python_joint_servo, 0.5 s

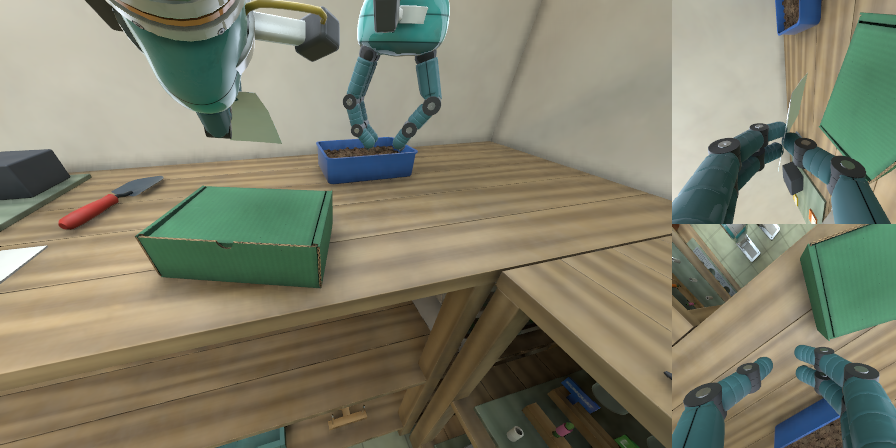R joints 102 68 -90 106 99 -76 10, 463 -207 176, 5 0 -100, 66 75 3, 22, tips 0 -20 145, 12 18 147, -12 19 147. L joints 108 28 -98 123 29 -101 115, 480 -20 229, 92 -1 -39, -38 16 -91, 0, tips 0 7 145, 12 -5 147, -12 -8 146. Torso joints 478. Base. Head -21 34. Camera 191 -32 250, 77 -30 -56, -36 -93 0
right.servo_j([1.778, 1.178, -1.565, 1.858, 1.730, -1.324, 0.168])
right.gripper.move(0.022)
right.move_thumb(0.000, -0.020, 0.145)
right.move_index(0.012, 0.018, 0.147)
right.move_middle(-0.012, 0.019, 0.147)
left.servo_j([1.893, 0.493, -1.706, 2.138, 0.506, -1.754, 2.000])
left.gripper.move(0.000)
left.move_thumb(0.000, 0.007, 0.145)
left.move_index(0.012, -0.005, 0.147)
left.move_middle(-0.012, -0.008, 0.146)
torso.move(0.478)
base.move(0.000, 0.000, 0.000)
head.move(-0.370, 0.597)

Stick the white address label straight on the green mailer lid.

right.servo_j([1.765, 0.802, -1.549, 1.389, 1.765, -1.359, 0.080])
right.move_thumb(0.000, -0.020, 0.146)
right.move_index(0.012, 0.019, 0.147)
left.servo_j([1.774, 0.386, -1.830, 1.990, 0.348, -1.682, 2.059])
left.move_thumb(0.000, -0.002, 0.141)
left.move_index(0.012, 0.004, 0.142)
left.move_middle(-0.012, 0.000, 0.142)
